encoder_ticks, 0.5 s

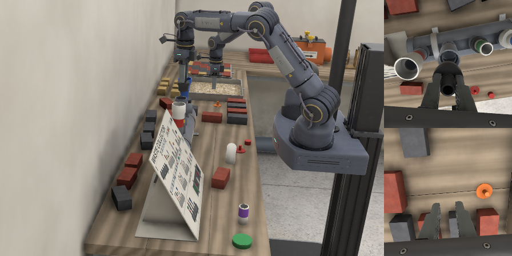R joints 28 39 -20 75 -2 54 -42, 438 -555 139, 0 0 -100, 0 -100 0, 22. L joints -31 49 -5 56 -14 85 14, 553 -4 334, 0 0 -100, -27 -96 0, 20. Torso joints 563. Base. Camera 415 1753 859, 5 -92 -38, -100 -7 5
2370,2489,1817,2900,2021,2666,1571,22,1694,2608,1990,2681,1889,3011,2213,20,563,0,0,2048

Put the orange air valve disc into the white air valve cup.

2522,2610,1850,2725,2059,2690,1457,22,1698,2620,1990,2662,1891,3014,2210,0,563,0,0,2048
